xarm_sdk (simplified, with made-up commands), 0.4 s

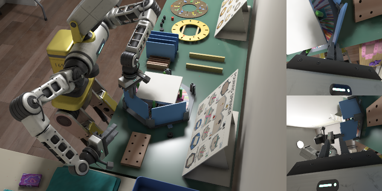R 267 -372 190, 39 92 0, 0 0 -100, 30. L 280 -118 142, 0 0 -100, -56 -83 0, 3. Base. Camera 611 -1177 1227, -18 69 -70, 98 21 -5
right.set_servo_cartesian([267.4, -371.6, 190.3, -89.9, 0.0, -22.8])
right.set_gripper_position(232)
left.set_servo_cartesian([279.5, -118.3, 142.4, -179.8, -0.1, -33.9])
left.set_gripper_position(23)
base.move(0.0, 0.0, 0.0)

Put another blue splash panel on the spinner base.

right.set_servo_cartesian([267.5, -371.5, 190.6, -89.7, -0.1, -22.8])
left.set_servo_cartesian([279.6, -118.2, 117.9, -179.8, -0.1, -33.8])
left.set_gripper_position(0)
base.move(0.1, -0.1, 0.0)
